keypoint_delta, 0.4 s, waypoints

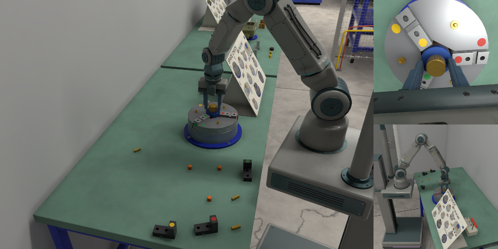R 81 710 1212, -1 100 1, 97 1 -26, 44. Base. Camera 1679, -2 55 84, 100 4 0

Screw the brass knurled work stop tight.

R501500500509501448491500553
